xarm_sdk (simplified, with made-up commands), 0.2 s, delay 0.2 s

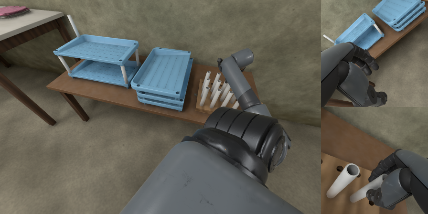R 190 -803 637, 0 0 -100, 10 -99 0, 13, tips 17 34 122, 25 64 124, 6 63 124, -13 41 61. L 562 180 933, 0 0 -100, -36 93 0, 47, tips 17 -15 123, 26 -78 124, 6 -79 124, -15 -78 121. Base. Head -50 50. Camera 100 -59 1128, 41 -49 -77, -77 -64 0
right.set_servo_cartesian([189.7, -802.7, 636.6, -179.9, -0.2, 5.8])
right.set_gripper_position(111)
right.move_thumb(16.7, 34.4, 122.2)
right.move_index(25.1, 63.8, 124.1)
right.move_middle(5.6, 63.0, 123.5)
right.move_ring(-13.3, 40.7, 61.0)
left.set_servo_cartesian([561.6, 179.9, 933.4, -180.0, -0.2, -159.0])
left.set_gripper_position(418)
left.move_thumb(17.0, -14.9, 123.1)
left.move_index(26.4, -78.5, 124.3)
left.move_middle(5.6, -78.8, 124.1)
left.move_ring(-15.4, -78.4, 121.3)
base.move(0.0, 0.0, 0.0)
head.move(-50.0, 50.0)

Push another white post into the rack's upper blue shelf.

right.set_servo_cartesian([189.2, -802.4, 668.4, -179.9, -0.2, 5.8])
right.set_gripper_position(0)
right.move_thumb(21.2, 63.2, 109.3)
right.move_index(23.6, 45.4, 117.6)
right.move_middle(5.6, 47.5, 117.0)
right.move_ring(-13.3, 41.7, 57.5)
left.set_servo_cartesian([561.5, 180.1, 933.6, -180.0, -0.2, -159.0])
left.set_gripper_position(420)
left.move_thumb(17.1, -15.0, 123.1)
left.move_index(26.8, -78.2, 124.3)
left.move_middle(5.6, -79.5, 124.1)
left.move_ring(-15.3, -79.0, 121.3)
